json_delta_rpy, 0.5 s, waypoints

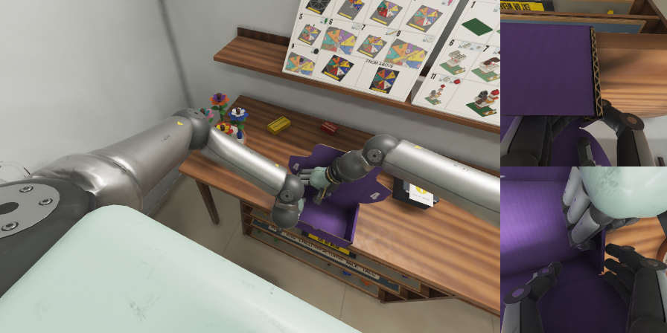R 540 11 847, 5 37 -93, -2 93 36, 61, tips 0 -41 145, 23 38 147, 0 38 147, -23 37 147. L 503 50 802, 63 3 -77, 2 100 5, 4, tips 0 12 143, 23 -11 145, 0 -9 144, -23 -8 143. Base. Camera 121 32 1500, 52 26 -81, 44 -90 0

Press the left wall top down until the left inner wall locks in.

{"right": {"position": {"x": 2.9, "y": -4.5, "z": -13.9}, "rotation": {"roll": 0.0, "pitch": 0.1, "yaw": 0.5}, "thumb": {"thumb_x": 0.0, "thumb_y": 1.4, "thumb_z": 0.0}, "index": {"index_x": 0.0, "index_y": -1.0, "index_z": 0.0}, "middle": {"middle_x": 0.0, "middle_y": -0.1, "middle_z": 0.0}, "ring": {"ring_x": 0.0, "ring_y": -0.1, "ring_z": 0.0}}, "left": {"position": {"x": -1.2, "y": 1.6, "z": -3.0}, "rotation": {"roll": 0.2, "pitch": 0.2, "yaw": 0.1}, "grip": 0.00, "thumb": {"thumb_x": 0.0, "thumb_y": -21.1, "thumb_z": -11.4}, "index": {"index_x": 0.0, "index_y": 5.7, "index_z": -2.1}, "middle": {"middle_x": 0.0, "middle_y": 10.9, "middle_z": -4.9}, "ring": {"ring_x": 0.0, "ring_y": 13.1, "ring_z": -6.4}}}
